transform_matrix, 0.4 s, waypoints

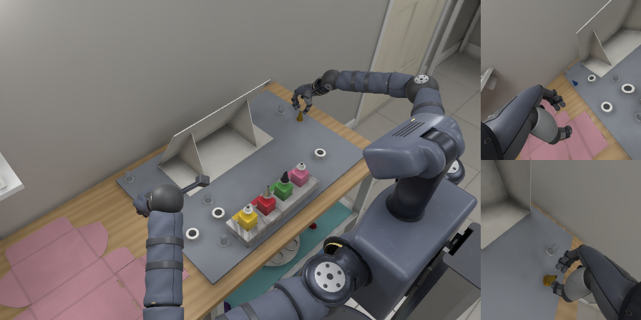R 669 -421 928, 0 0 -100, 100 -4 0, 25, tips 16 29 123, 23 68 125, 7 68 125, -10 40 65, -21 39 59. L 490 350 1113, 0 0 -100, -100 10 0, 40, tips 15 -20 125, 24 -74 125, 7 -74 125, -10 -41 66, -22 -39 60. Base. Camera -85 600 1985, 50 -45 -74, -67 -74 1
right matrix: 0.041 0.999 0.000 0.669 0.999 -0.041 0.000 -0.421 0.000 0.000 -1.000 0.928; gripper: 0.025; thumb: 0.016 0.029 0.123; index: 0.023 0.068 0.125; middle: 0.007 0.068 0.125; ring: -0.010 0.040 0.065; little: -0.021 0.039 0.059
left matrix: -0.098 -0.995 -0.001 0.490 -0.995 0.098 -0.004 0.350 0.004 0.001 -1.000 1.113; gripper: 0.040; thumb: 0.015 -0.020 0.125; index: 0.024 -0.074 0.125; middle: 0.007 -0.074 0.125; ring: -0.010 -0.041 0.066; little: -0.022 -0.039 0.060
base: 0.000 0.000 0.000

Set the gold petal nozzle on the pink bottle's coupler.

right matrix: 0.039 0.999 0.000 0.669 0.999 -0.039 0.000 -0.421 0.000 0.000 -1.000 0.890; gripper: 0.029; thumb: 0.015 0.025 0.124; index: 0.023 0.069 0.126; middle: 0.007 0.069 0.126; ring: -0.010 0.040 0.066; little: -0.021 0.039 0.060
left matrix: -0.098 -0.995 -0.001 0.490 -0.995 0.098 -0.003 0.350 0.004 0.001 -1.000 1.113; middle: 0.006 -0.074 0.125; ring: -0.010 -0.040 0.065; little: -0.021 -0.039 0.059
